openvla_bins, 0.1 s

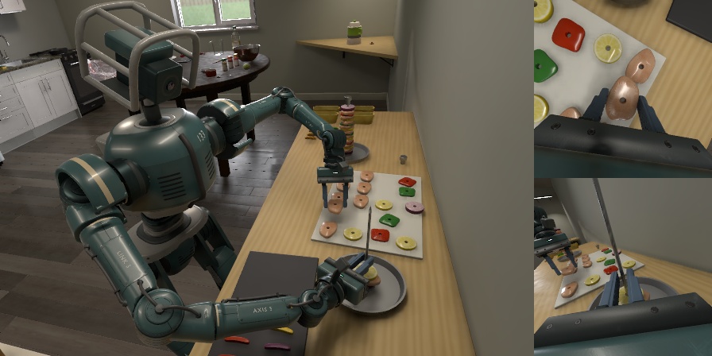R 241 201 831, 72 -34 60, 69 31 -65, 14. L 222 84 1100, 5 98 17, -99 3 12, 51. Base. Camera 704, -9 -86 -50

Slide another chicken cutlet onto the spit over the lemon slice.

121 117 116 129 129 127 33 128 123 110 127 116 121 116 128 128 128
